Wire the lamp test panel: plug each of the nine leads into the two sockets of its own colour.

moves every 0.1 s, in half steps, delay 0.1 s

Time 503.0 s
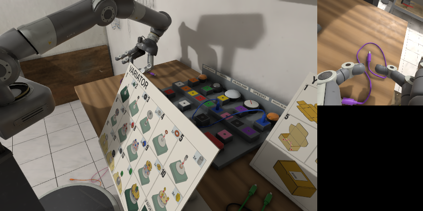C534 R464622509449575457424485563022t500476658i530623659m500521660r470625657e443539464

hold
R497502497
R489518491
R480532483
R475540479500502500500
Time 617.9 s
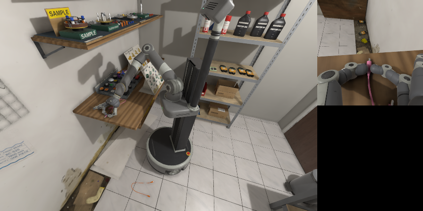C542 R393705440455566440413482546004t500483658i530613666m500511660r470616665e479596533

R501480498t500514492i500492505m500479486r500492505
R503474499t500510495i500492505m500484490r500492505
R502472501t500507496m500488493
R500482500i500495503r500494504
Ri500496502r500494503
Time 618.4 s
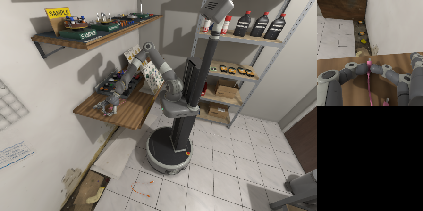C542 R393699440454566440413482546004t500483658i530604672m500511660r470606671e482592532

R500500500r500496502
hold
R499496502t500508496i500498501m500487492r500498501
R496478503499502497500t500509495i500498501m500485491r500497501
R492456507499508493500
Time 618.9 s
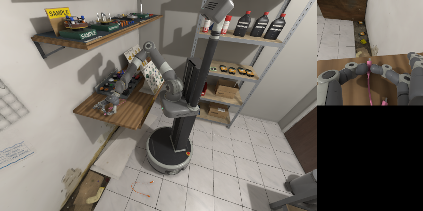C542 R392698440454566440413482546004t500483658i530600675m500511660r470600674e483589531

R471444516501518489500t500510494m500484490r500498501
R447438524500528487500t500512493i500499500m500481487r500497501
R438432528498538483500t500514492i500499500m500478485
R446428535496544478500t500515491i500499500m500476483
R461432549493552474500t500517489i500497501m500473480
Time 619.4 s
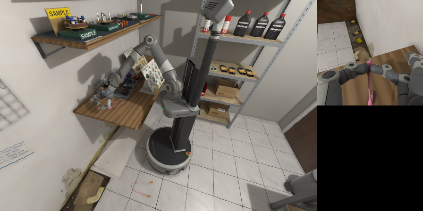C542 R381681446450572451426494567004t500483658i530597675m500511660r470595676e485567511

R475440568492560473500t500519488m500471478
R489460587488566471500
R497478596485570472500t500520487m500470477
R507494599483572473500
R515500600482572475500
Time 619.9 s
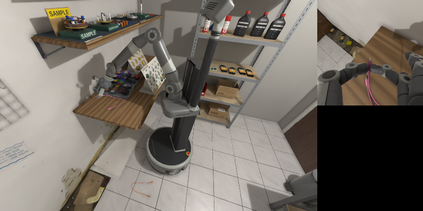C542 R376670465448581471473516595004t500484659i530595676m500511661r470594676e491555490

R521502601480572478500
R525502599479572480500
R528500598477572483500
R530498597478572486500e506496497
R532498598476570490500e505498503
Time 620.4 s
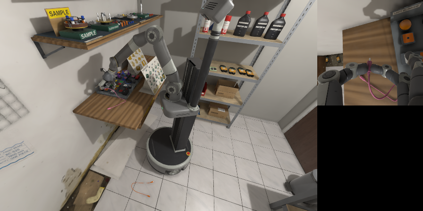C542 R381669493451587488543536583004t500484659i530595676m500511661r470594676e493552481

R532496598472568492500
R531494595471564494500
R530494597473564495500
R530494597471564496500
R529494596470562498500
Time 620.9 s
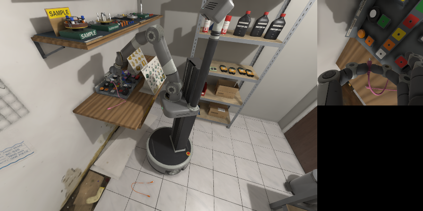C542 R390667523454589496586546521004t500484659i530595676m500511661r470594676e493552484

R529498599469560499500
R528504598469560499500
R527512600468560501500
R525518599468558501500e481526549
R525520599468556501500e481532553
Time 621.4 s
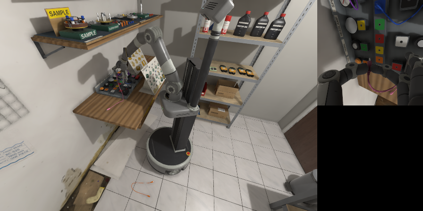C542 R397668548452588496582543462004t500484659i530595676m500511661r470594676e490556491

R523518598468556501500e478536551
R521520597468556501500
R521522597468554501500
R521526597468552501500
R518530591470552502500
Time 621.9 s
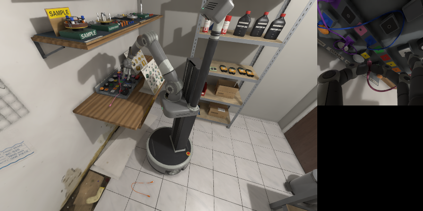C542 R403674578450586494543518411004t500484659i530595676m500511661r470594676e482569509

R509536565471548503500
R501540537473542504500
R497548514485524503500
R498550504
R501532498t500519487i500499500m500471479r500499500
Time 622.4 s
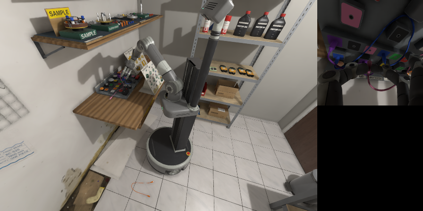C542 R405684591446584492509497400004t500484659i530595676m500511661r470594676e478579517

R501510498t500516490i500496502m500475484r500497501
Rt500512492i500494502m500480488r500494502
R500498500500500500500t500511494i500496502m500483490r500497501
Ri500501500r500500501
R501500498i500503499r500503499
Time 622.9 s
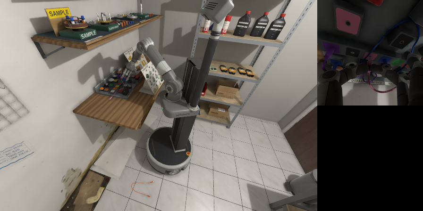C542 R405688591446584493509497400003t500484659i530590678m500511661r470590678e477580518

R499500497
R493502496504494500500
R491504495507488499500
R494506495i500502499r500502499
R498506499502498501500
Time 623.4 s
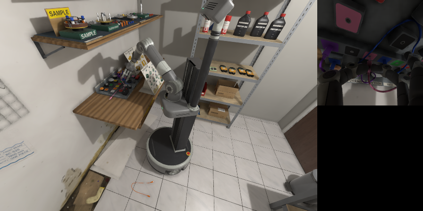C542 R403689590446584492514500401003t500484659i530593677m500511661r470593677e477581518

R500504500
hold
hold
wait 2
R501502503
hold
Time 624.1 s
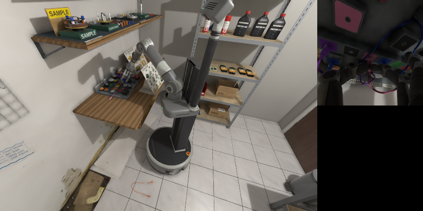C542 R403690590446584493514501401003t500484659i530594676m500511661r470594676e477581518

R500504500
R501504498
R501506498
hold
hold
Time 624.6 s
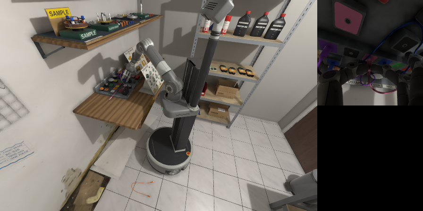C542 R403691590446584493514501401003t500484659i530594676m500511661r470594676e476582519

R500500500
hold
hold
R504502500
R507504499
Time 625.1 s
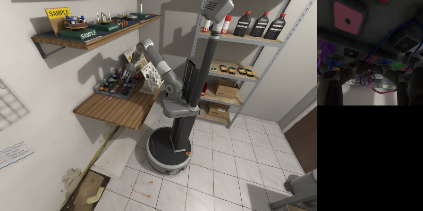C542 R403691590446584493515501401003t500484659i530594676m500511661r470594676e476582519

R509506500t500512493m500482489
R508506502t500514491m500479486
R504504502501500498500t500515490m500476484
R500502500t500517489m500474482
R498502499t500519487m500471479
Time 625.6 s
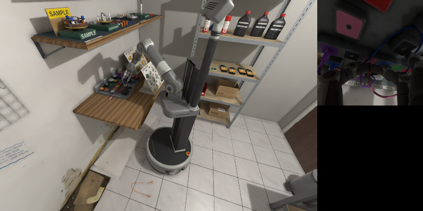C542 R405691590446584493514501401003t500484659i530594676m500511661r470594676e477581519

Rt500521486m500469476
hold
hold
R498506499t500524482m500463469
R498508499t500525481m500462468
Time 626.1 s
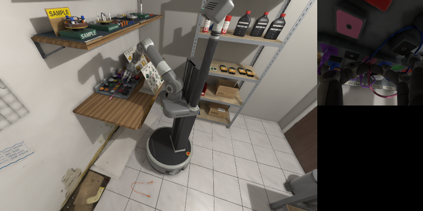C542 R405691591446584493514501401003t500484659i530594676m500511661r470594676e477581519

R500510500t500526480m500462467
R500512500
R499514497
R499516497
R499518497
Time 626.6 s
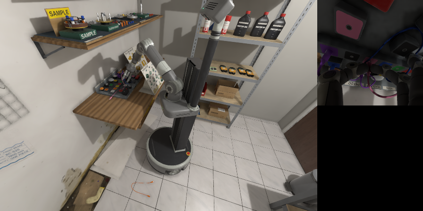C542 R405692591446584493514502401003t500484659i530594676m500511661r470594676e477582519

R499520497e502506510
R499522497
R499524497
R499524497
hold
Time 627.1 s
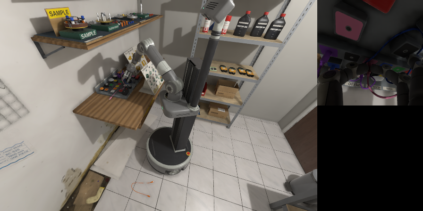C542 R405693591446584493514502401003t500484659i530595676m500511661r470594676e477582520

R501518498
hold
hold
hold
hold
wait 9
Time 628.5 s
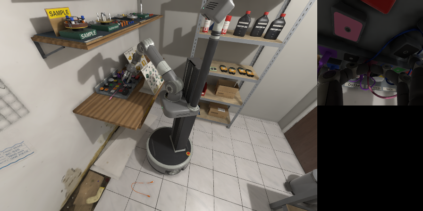C542 R405693590446584493514502401003t500484659i530595676m500511661r470594676e477582520

hold
hold
hold
hold
hold
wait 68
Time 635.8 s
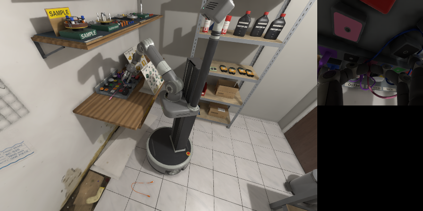C542 R405693590446584493515502401003t500484659i530595676m500511661r470594676e477582520

hold
hold
hold
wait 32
R502508501m500462468
R502500501t500519486i500506497m500471478r500508496
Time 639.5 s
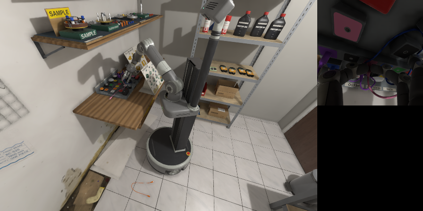C542 R405693590446584493515501401003t500484659i530595676m500511661r470594676e477582520

R501498503t500506495i500510495m500491492r500520489
R502496501t500496499i500523487m500507499r500524486
R508492502t500494499i500521486m500509499r500521487
R512486502t500494499i500516489m500510500r500514490
R516480504i500510491m500506500
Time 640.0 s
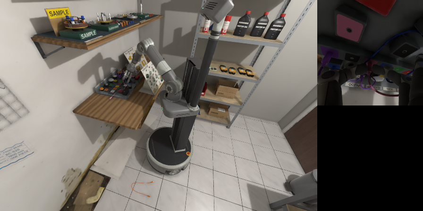C542 R406692591447584493514501401012t500481658i530616664m500516660r470620661e477581520

R516474508504500497500t500499499i500512489m500502500
R512470515508500493500i500509492r500502498
R504470518509498491500i500509491m500499500
R498468521510498489500i500508492
R495468522513500489500i500505494
